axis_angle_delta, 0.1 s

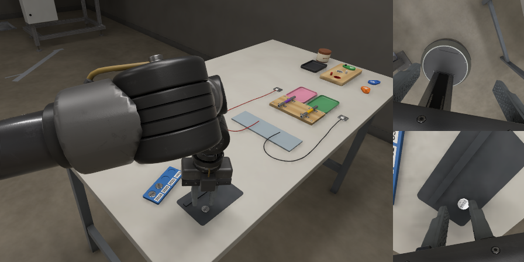R 288 -713 36, 0 1 -100, 0 -100 -1, 30. L 383 -52 318, 0 0 -100, 0 -100 0, 110. Camera -176 -626 581, 81 -10 -58, -9 -99 5

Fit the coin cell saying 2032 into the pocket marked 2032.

right position: -0.4 -0.7 -1.2; rotation: -0.90 0.30 -0.31 0.2
left position: 0.0 0.0 0.0
